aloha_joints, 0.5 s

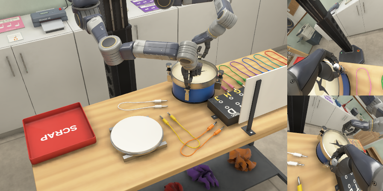R joints 0 84 -75 39 111 -97 -92, 521 40 134, 0 0 -100, -67 74 0, 20, tips 15 30 124, 25 64 126, 6 66 125, -10 42 56, -22 42 51. L joints 55 90 -91 91 124 -103 -110, 366 231 135, 0 0 -100, 85 52 -1, 21, tips 14 -28 125, 25 -64 125, 7 -64 126, -10 -40 66, -21 -39 60. Torso joints 591. Base. Camera 1361 -613 866, -71 37 -60, 50 86 -6
[0.961, 1.564, -1.593, 1.581, 2.170, -1.791, -1.913, 0.22, 0.014, -0.028, 0.125, 0.025, -0.064, 0.125, 0.007, -0.064, 0.126, -0.010, -0.040, 0.066, -0.021, -0.039, 0.060, 0.003, 1.463, -1.303, 0.672, 1.942, -1.686, -1.603, 0.21, 0.015, 0.030, 0.124, 0.025, 0.064, 0.126, 0.006, 0.066, 0.125, -0.010, 0.042, 0.056, -0.022, 0.042, 0.051, 0.591, 0.000, 0.000, 0.000]

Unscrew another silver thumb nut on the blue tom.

[1.284, 1.567, -1.595, 1.796, 2.186, -1.359, -1.333, 0.05, 0.017, -0.043, 0.119, 0.022, -0.060, 0.123, 0.006, -0.059, 0.122, -0.010, -0.040, 0.063, -0.020, -0.039, 0.056, 0.316, 1.408, -1.374, 1.258, 1.709, -1.167, -0.619, 0.30, 0.015, 0.025, 0.124, 0.025, 0.069, 0.126, 0.006, 0.069, 0.126, -0.010, 0.041, 0.056, -0.022, 0.042, 0.051, 0.590, 0.000, 0.000, 0.000]
